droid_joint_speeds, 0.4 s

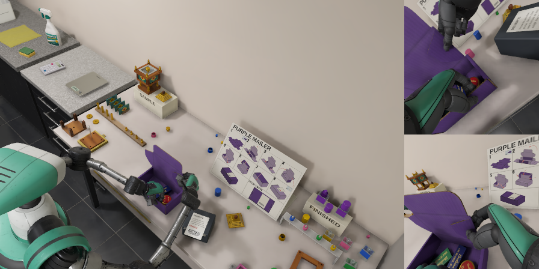R joints 52 30 -33 80 81 -56 26, 621 -65 988, -13 78 -61, 98 18 1, 0, tips 16 43 121, 23 57 124, 6 57 122, -10 43 56, -22 42 51. L joints 66 15 -73 99 26 -92 74, 499 -54 902, -1 -1 -100, -100 -3 1, 0, tips 17 -41 124, 25 -53 125, 9 -51 124, -10 -43 56, -22 -42 51. Torso joints 261. Base. Camera 48 -853 2267, 46 53 -71, 79 -62 5

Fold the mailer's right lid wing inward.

[-0.04, 0.05, 0.02, 0.07, -0.03, 0.03, 0.06, 1.00, 0.000, 0.005, -0.002, 0.000, -0.004, -0.001, 0.000, -0.007, -0.002, 0.000, 0.000, 0.000, 0.000, 0.000, 0.000, 0.01, 0.00, 0.01, 0.01, 0.01, -0.01, 0.00, 1.00, 0.000, 0.000, 0.000, 0.000, 0.000, 0.000, 0.000, 0.000, 0.000, 0.000, 0.000, 0.000, 0.000, 0.000, 0.000, 0.000, 0.000, 0.000, 0.000]
